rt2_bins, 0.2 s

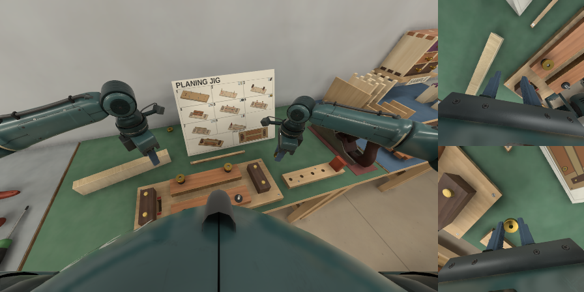R 457 -231 59, 0 1 -100, 97 -25 0, 29. L 393 218 132, 1 2 -100, -70 -71 -2, 42. Base. Head 0 49. Camera 107 0 510, 66 0 -75, 0 -100 0

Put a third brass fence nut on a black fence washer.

0 106 151 141 128 128 128 255 128 128 128 128 128 128 158 128 128 128 128 128
